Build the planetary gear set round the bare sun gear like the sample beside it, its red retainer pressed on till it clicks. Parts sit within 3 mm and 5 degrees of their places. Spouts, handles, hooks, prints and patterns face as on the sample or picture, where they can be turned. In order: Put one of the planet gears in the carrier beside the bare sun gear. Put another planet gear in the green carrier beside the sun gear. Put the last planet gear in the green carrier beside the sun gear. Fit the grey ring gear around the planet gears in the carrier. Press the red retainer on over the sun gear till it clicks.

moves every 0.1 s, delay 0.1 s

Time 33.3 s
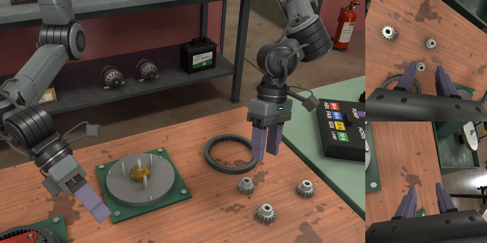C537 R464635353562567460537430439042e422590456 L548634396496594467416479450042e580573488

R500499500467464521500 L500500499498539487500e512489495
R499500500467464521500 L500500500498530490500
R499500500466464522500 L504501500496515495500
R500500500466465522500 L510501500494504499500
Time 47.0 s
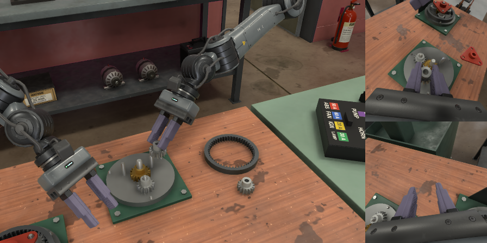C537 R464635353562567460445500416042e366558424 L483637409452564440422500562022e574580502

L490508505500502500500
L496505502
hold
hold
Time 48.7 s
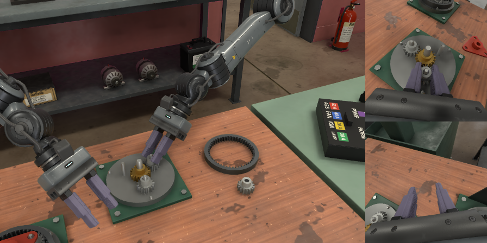C537 R464635353562567460445500416042e366558424 L480651411451564442424500564022e567583502

hold
hold
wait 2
R506500504500499500500 L500492500
R514501508500498500500 L502484501500500500505
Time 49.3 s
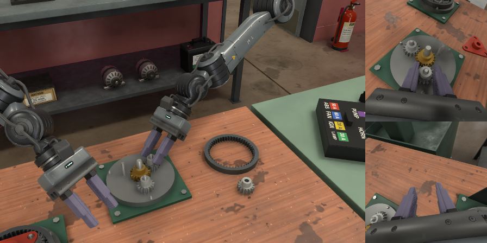C537 R465635353562567460446500416042e366558424 L480651411451564442424500564031e567583502

R524502514499497499500 L510475503500497500500
R533503519499496499500 L519470507501494500500
R540503524500496500500e519519503 L531473513501489500500
R543503524500495500500e522520504 L543479516500485499500
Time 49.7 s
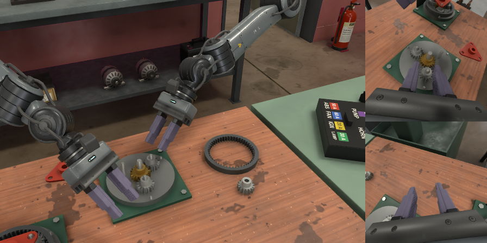C537 R477636360565566463450500413042e370562425 L486640413455565439419499559033e573580505

R544503526500495499500 L548486519500483499500
R543503526500495499500 L550490519500483500500
R543503525500495500500 L551494519500482500500
R543503525499495500500 L551496519501482500500
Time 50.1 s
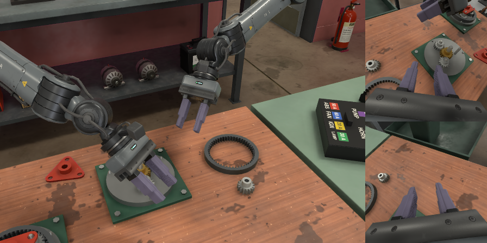C537 R496637372568566468457500410042e380571426 L507634421472565430407500537036e583574520

R543504526499495499500 L550498519501482500500
R543505525500495499500 L551499520500482499500
R543505525500495500500 L551499520500482499500
R542506525500495500500e532514505 L551500520501483500500
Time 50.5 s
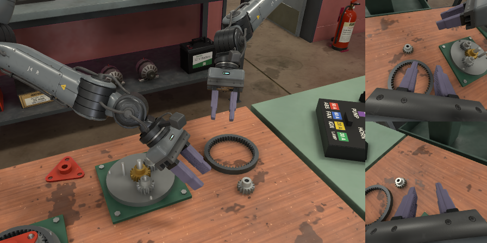C537 R515639383571565473464500407042e393577426 L530633430492566425400500510036e589566532

R541507525500495499500e533513507 L548502519501483500500
R540509524500496499500 L543503518500485499500
R535512521500496500500 L530505513500489499500
R530514518500496500500 L519507507500493500500
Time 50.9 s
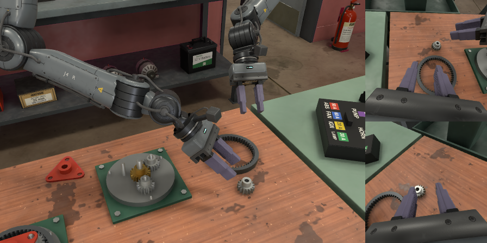C537 R534643394573564478471500404042e408582429 L550633439510567426401500486036e593559540

R519514512 L508505502
R509512506 L501501501500499500500
R503508502 L499500500
hold
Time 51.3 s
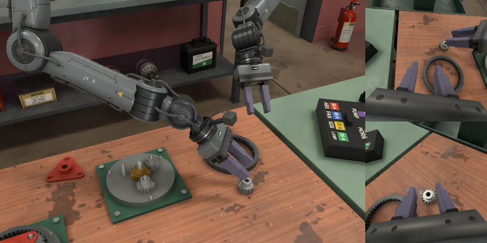C537 R541649399574565480473500404042e417584430 L553635440513567427402500482036e593558541

hold
hold
R502505499
R505509498500499500500e508498495
R505512498e509497492
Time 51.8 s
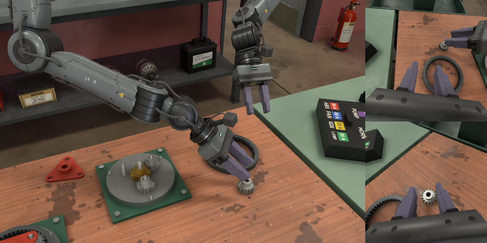C537 R542650399574565480473500404042e418584430 L553635440513567427402500482036e593558541

R503514498e508498495
R501514500
R501511501500500500476
R500507500
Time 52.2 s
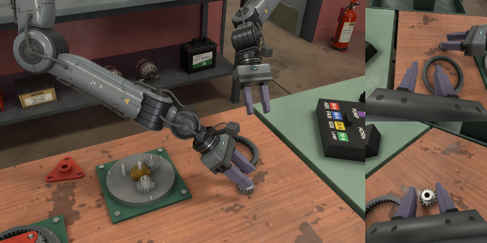C537 R543656398574564480474500403042e423583428 L553635440513567427402500482036e593558541

R500504499
hold
hold
hold
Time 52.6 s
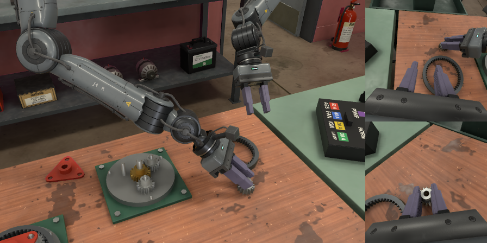C537 R543658398574564480474500403023e423584428 L553635440513567427402500482036e593558541

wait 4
R501499500
hold
hold
hold
R500492500
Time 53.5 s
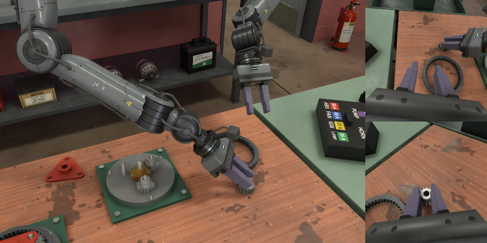C537 R544658398574564480474500403023e423583428 L553635440513567427402500482036e593558541

R499483500
R497472500500501500500
R494462500
R487457501500502500500
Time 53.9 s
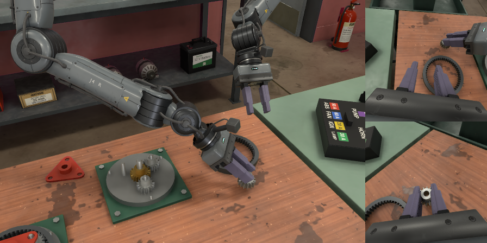C537 R543650398574565480473500404023e420583427 L553635440513567427402500482036e593558541

R479458501500503500500e469497500
R467469503500504499500
R458482503500506499500
R452492503500507500500
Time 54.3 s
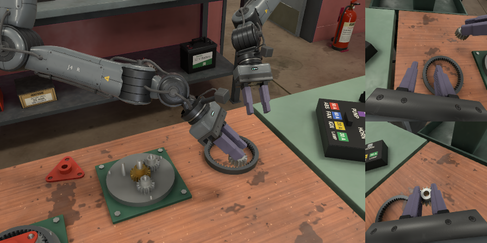C537 R533633399573564476469500405023e406581426 L553635440513567427402500482036e593558541

R451498503500507500500
R450500504500507500500
R450500504500508500500
R450500503500508500500e460482516
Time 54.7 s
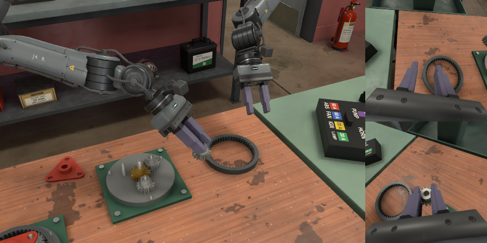C537 R511631400570565469459500409023e385576430 L553635440513567427402500482036e593558541

R449501503500507500500
R449501503500508500500
R450500503499508500500
R452502503499507500500
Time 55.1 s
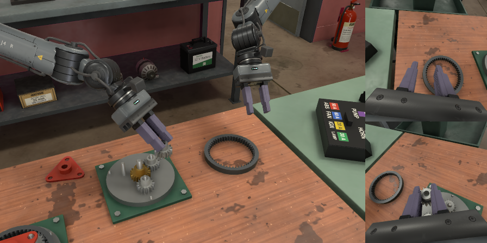C537 R488631402565565461448500414023e368566436 L553635440513567427402500482036e593558541

R455505503500507500500
R464510502500505500500
R474514501500504500500
R486516501
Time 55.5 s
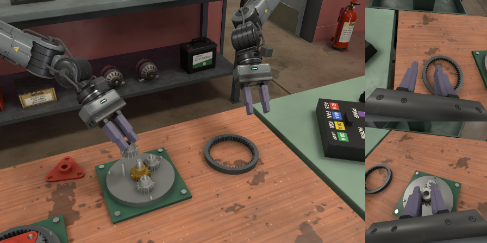C537 R469634403561565454440500420023e357556439 L553635440513567427402500482036e593558541

R495515501
R499509500
hold
hold
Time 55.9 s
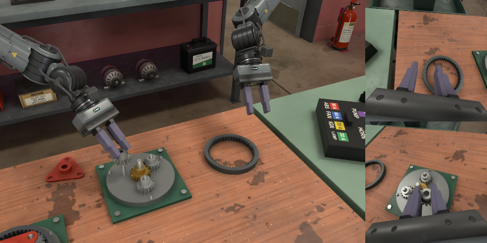C537 R465639403560564453439500421023e357557441 L553635440513567427402500482036e593558541

hold
R500501500
R500503500500499500500
R501507501
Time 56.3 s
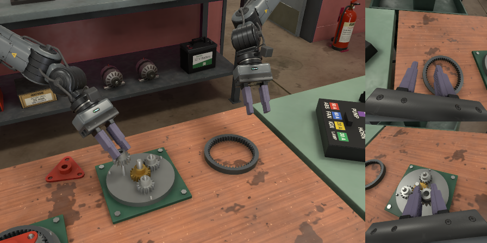C537 R465640403560565453439500421023e357557441 L553635440513567427402500482036e593558541

R500510500
R500512500
R500514500
R500514500
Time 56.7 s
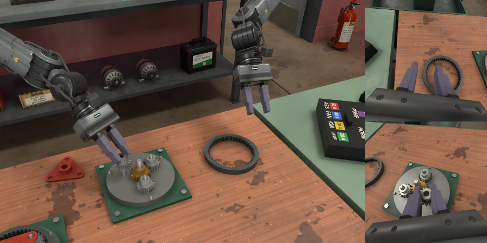C537 R465644403561565454440500420023e358559442 L553635440513567427402500482036e593558541

R500512501
R500510500
R500508500500500500510
R500504500500500500509
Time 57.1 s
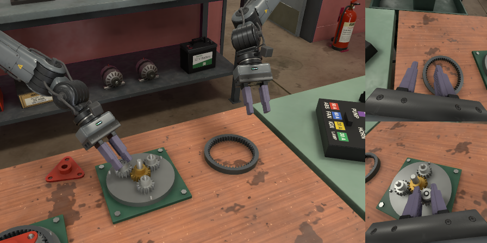C537 R465650403561565454440500420023e361562443 L553635440513567427402500482036e593558541

R500502500
hold
hold
hold
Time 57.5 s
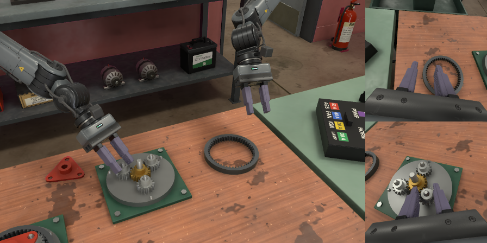C537 R465651403561565454440500420032e361562443 L553635440513567427402500482036e593558541

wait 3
R500493500 L500504495500502500500
R501485500500500500504 L499508489499505500500
R508478500500499500500 L498512483498507500500
R517475503500497500500 L498517482498507500500
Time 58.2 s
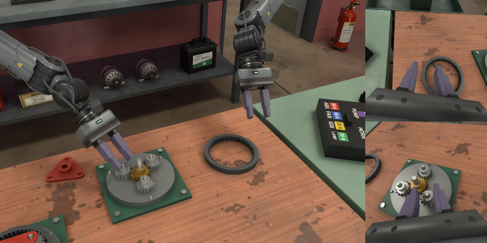C537 R466647403561565454440500420032e360561442 L553637437510566425401500487036e593558540

R532479505500496499500 L499526486498506500500
R544485507500495499500 L499532491499504500500
R549490509500494500500 L500527497
R550494509500493500500 L500518499
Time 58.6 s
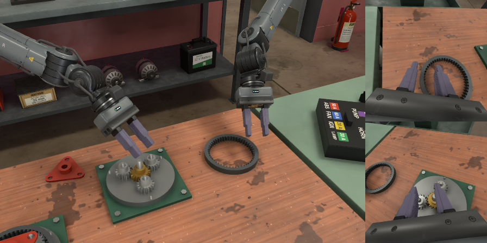C537 R481638406564564458445500416036e364564441 L552649431504564424400500494036e591563535

R551498508500493500500 L500509500
R550500508500494500500
R550502509500494500500 L501500500
R549505509500493500500
